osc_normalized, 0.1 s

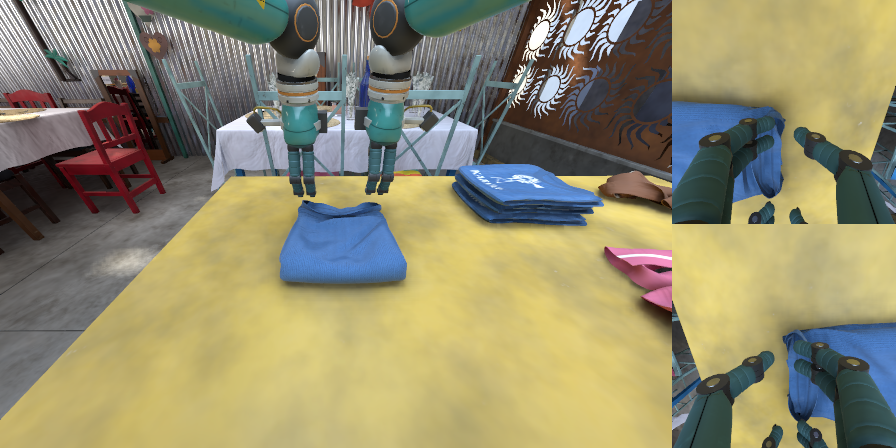R 602 -74 875, 15 2 -99, -99 0 -15, 21, tips 0 -19 146, 12 18 147, -12 18 147. L 599 56 871, 14 0 -99, 99 -1 14, 21, tips 0 20 146, 12 -18 147, -12 -18 146. Base. Head 0 35. Camera 196 0 1057, 82 0 -57, 0 -100 0

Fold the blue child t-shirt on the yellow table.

[-0.003, 0.000, 0.004, -0.007, 0.000, 0.021, 0.64, 0.000, -0.008, -0.003, 0.000, 0.013, 0.000, 0.000, 0.011, -0.003, -0.013, 0.003, 0.006, -0.007, 0.000, 0.000, 0.71, 0.000, -0.018, -0.003, 0.000, 0.012, 0.000, 0.000, 0.015, 0.001, 0.000, 0.000, 0.000, 0.000, 0.000]
